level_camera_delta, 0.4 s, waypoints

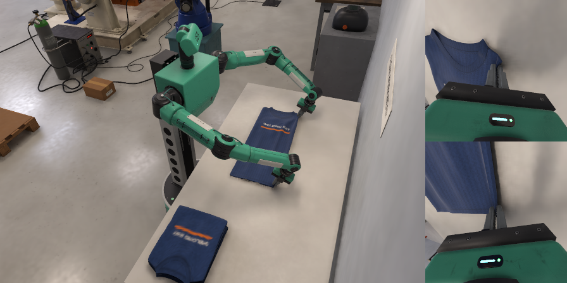R 252 1402 1124, -34 93 15, 85 37 -38, 4. L 493 1403 1701, -33 93 16, 85 37 -38, 4. Base. Camera 1429, -5 69 73, 100 7 0

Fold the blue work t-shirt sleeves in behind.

R501499499500500500512 L502499500500500500512
